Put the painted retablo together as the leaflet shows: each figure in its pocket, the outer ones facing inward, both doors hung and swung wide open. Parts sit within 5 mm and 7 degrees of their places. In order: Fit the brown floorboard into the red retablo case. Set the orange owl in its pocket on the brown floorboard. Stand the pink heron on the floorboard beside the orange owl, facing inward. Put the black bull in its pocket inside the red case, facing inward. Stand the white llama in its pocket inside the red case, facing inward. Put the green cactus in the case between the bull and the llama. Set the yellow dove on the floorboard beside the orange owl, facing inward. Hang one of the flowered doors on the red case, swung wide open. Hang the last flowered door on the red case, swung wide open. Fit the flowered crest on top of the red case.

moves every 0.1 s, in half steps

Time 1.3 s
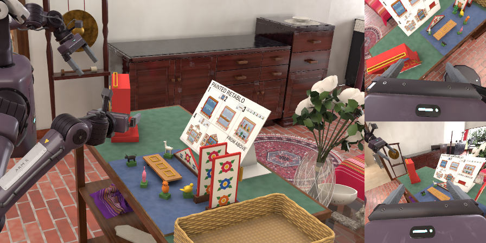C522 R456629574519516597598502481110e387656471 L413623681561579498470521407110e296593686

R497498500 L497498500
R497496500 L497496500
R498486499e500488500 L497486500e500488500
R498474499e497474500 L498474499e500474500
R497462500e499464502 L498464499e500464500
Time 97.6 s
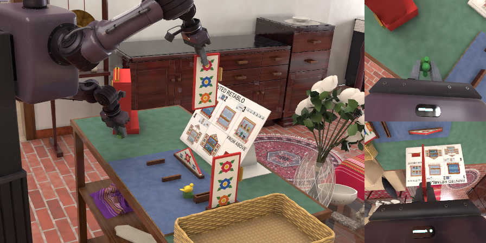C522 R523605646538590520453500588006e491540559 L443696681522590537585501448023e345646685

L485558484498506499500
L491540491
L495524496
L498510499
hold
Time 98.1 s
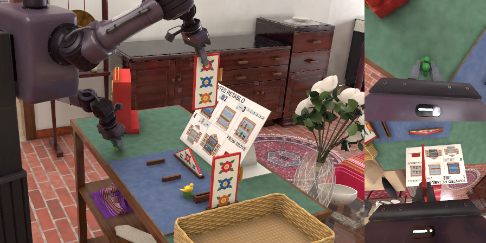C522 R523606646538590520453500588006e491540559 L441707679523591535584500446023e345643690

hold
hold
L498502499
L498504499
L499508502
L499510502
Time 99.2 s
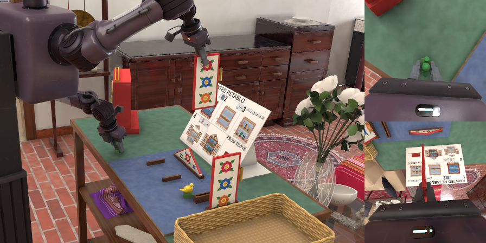C522 R523605646538590520453500588006e491540559 L442709679523591536584500446023e346643691

L497498500500500503517
hold
hold
hold
hold
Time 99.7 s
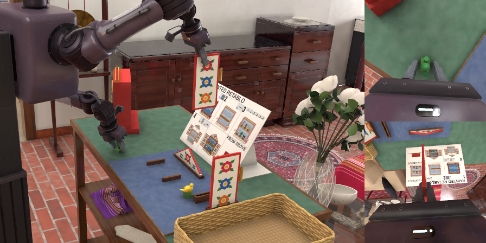C522 R523605646538590520453500588006e491540559 L442709679522591536584501446040e346644690

hold
L497494498
L495486494
L491470489
L486452482
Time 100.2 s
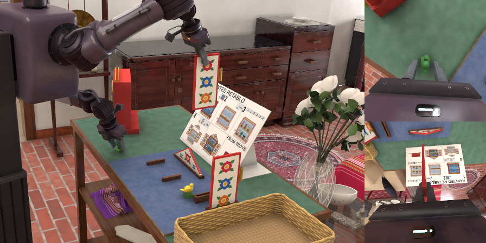C522 R523606646538590520453500588006e491540559 L441706678522591536584501446040e345644689

L482446477500504497500
L483446480501508496500
L487456488502514494510
L491470496503524490500
L493486502505536484500
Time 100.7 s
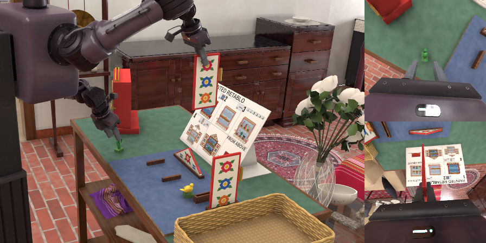C522 R523605646538590520453500588006e491540559 L437693674531589533577497436040e338642691

L497498510505546479500e480412602
L497508515504552478500
L494514515502556477500
L494514515503558475500
L494512515504558474500
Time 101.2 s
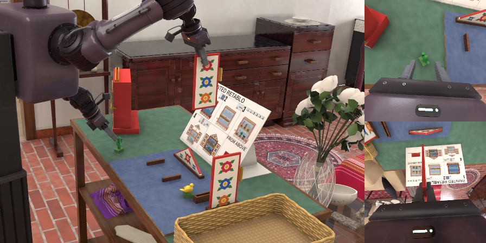C522 R523606646538590520453500588006e491540559 L437695678561578514536488407050e331618713

L494512515504558474500
L494512515504558474500
L492512514504558474500
L491512513504556474500
L489512512506556475500
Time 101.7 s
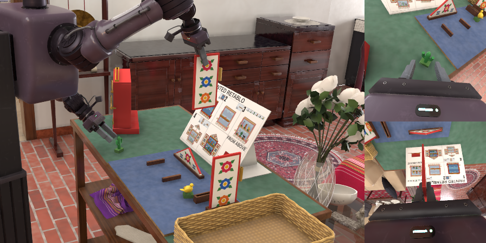C522 R523605646538590520453500588006e491540559 L435699682576561478479491403050e325610715

L489512512505554476500
L491508509504544481500
L492504504502530487500
L494502501500516493500
L497500500500506497500
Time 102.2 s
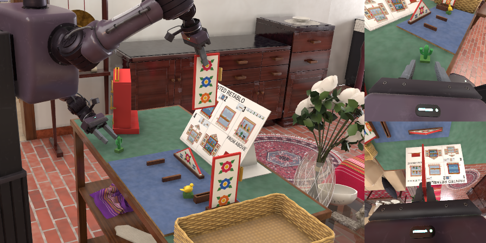C522 R523605646538590520453500588006e491540559 L433701684573550454446500416050e328610716

hold
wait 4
L500498497
hold
hold
hold
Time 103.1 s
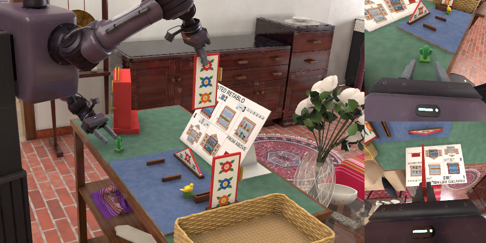C522 R523605646538590520453500588006e491540559 L433701684573550453446500416050e329610716

L506504495
L515510489
L526518482
L531524478
L528520478
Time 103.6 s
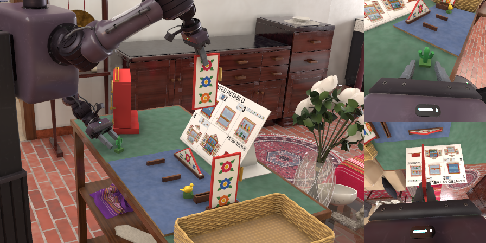C522 R523605646538590520453500588006e491540559 L439706680573550453446500416050e334614716

L523516482
L515510489
L508504493
hold
L498500499
L498500499500500500460
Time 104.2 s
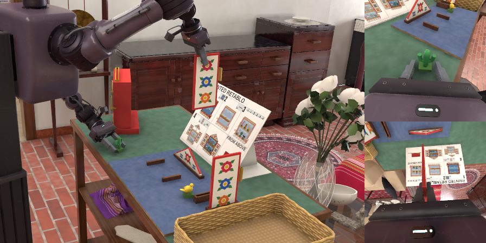C522 R523605646538590520453500588006e491540559 L442708678573550453446500416050e338617715

L500500497500500500460
L498498499500500500460
L498498499
hold
L498498499501500498460
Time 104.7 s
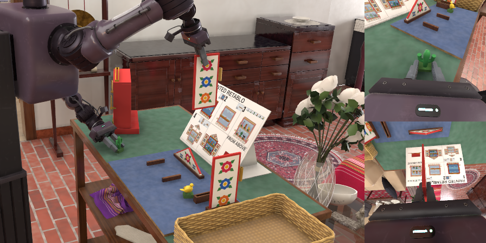C522 R523605646538590520453500588006e491540559 L442708678573550453446500416033e338618715

L498498499501500498490
L498500499500500500490
L498496499500500500490
L498484499
L496470502500498500500
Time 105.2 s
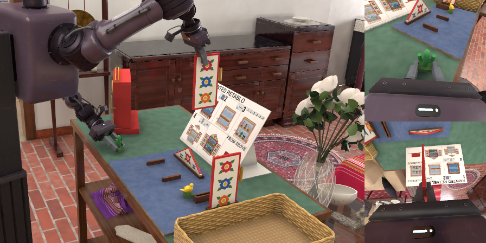C522 R523605646538590520453500588006e491540559 L442705678573550453446500416033e337617715

L480464520500492500500
L461464541500484500500
L441474561500476500500
L430482575500472500500
L431486584500470497500
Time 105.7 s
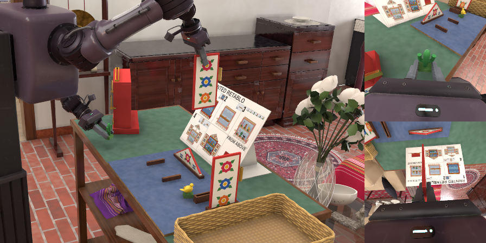C522 R523605646538590520453500588006e491540559 L428698694580551469464500407033e322607715

L441488588500470497500
L453488592500472500500
L461488598500472500500
L472488603500472500500
L479490606500474500500
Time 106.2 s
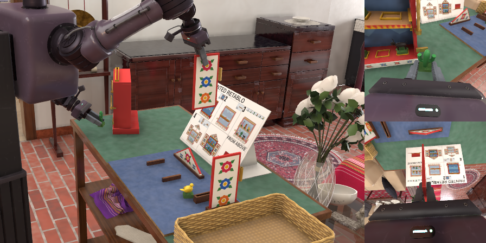C522 R523605646538590520453500588006e491540559 L418695721586550491490500400033e312600713

L487490609502474501500
L491490610502474501500
L498490600501478498500
L503494581501482498500e520508510
L512500551500488500500
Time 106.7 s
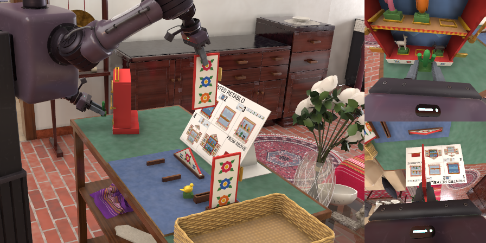C522 R523605646538590520453500588006e491540559 L417694748586550509510500401033e314600714

L523504527502494501500
L527510510
L529508504
L532508501
L532510501
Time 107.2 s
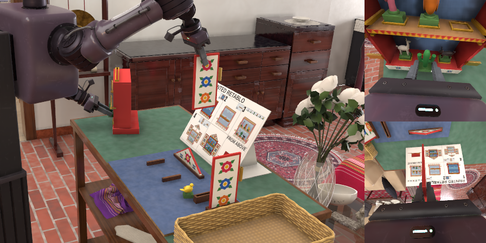C522 R523605646538590520453500588006e491540559 L425697751586550510512500401033e320605715

L530506500
L530502502500498500500
L530500502
L530498500
L524498500
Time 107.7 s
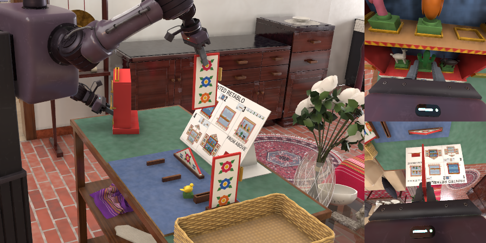C522 R523605646538590520453500588006e491540559 L434698752586550511512500401033e326608716

L517500500
hold
L501500498
hold
hold
L500500497500500497500
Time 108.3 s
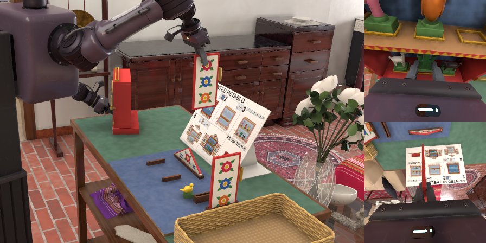C522 R523605646538590520453500588006e491540559 L435698753586550511512500401033e328609716

L497502498501500496500
L497504498501500496500
L500506497
L501504498
L500502497
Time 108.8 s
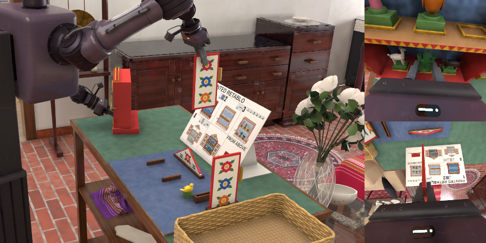C522 R523605646538590520453500588006e491540559 L435700752587548511512500401033e329611716

hold
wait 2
L498498499500500500510
L498498499500500500508
hold
hold
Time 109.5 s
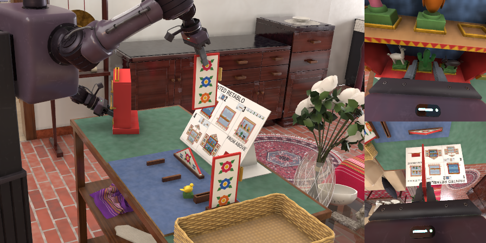C522 R523605646538590520453500588006e491540559 L435700752587548511512500401043e329611716

hold
hold
L495494496
L488490496
L475484494
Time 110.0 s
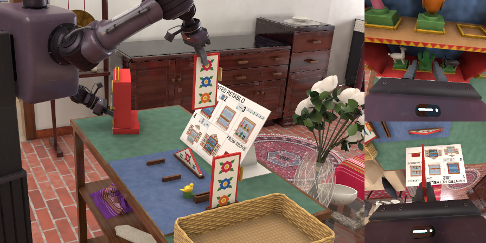C522 R523605646538590520453500588006e491540559 L434699752587548511512500401041e327611716

L459476492
L452470485
L456470473500500503500
L466470458499498504500
L481470441498498506500
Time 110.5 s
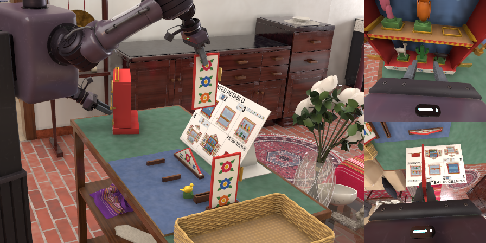C522 R522605646538590520453500588006e491540559 L423692747586550512513500401041e316601714

L493474425496496509500
L504478414496494512500
L510482405496494512500
L513488401496496512500
L515494402498494513500
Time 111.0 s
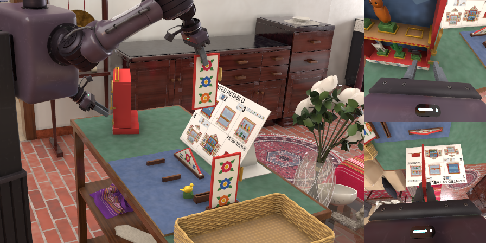C522 R523605646538590520453500588006e491540559 L424687723580559514518498402041e311596713

L515500402498494513500
L513506401496494512500
L513512401496494512500
L514516403496494512500e536544504
L513518408496494512500
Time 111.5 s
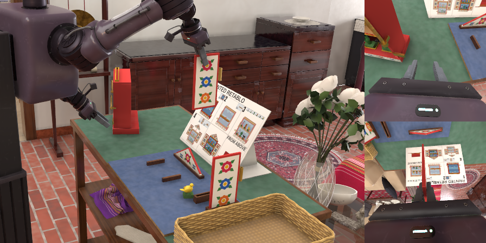C522 R523605646538590520453500588006e491540559 L428689696571569516525498403041e316604713

L511516424497496510500
L505510449498498506500
L501504471
L498502489499500502500
hold
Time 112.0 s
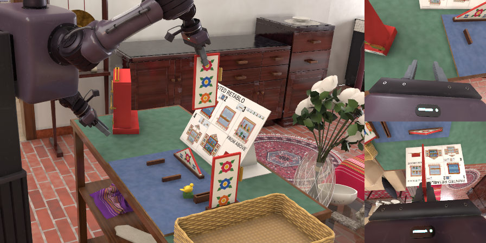C522 R523605646538590520453500588006e491540559 L429692684566573517527498404041e322612713

hold
hold
B500497496
B498486485
L501498496 B495472469
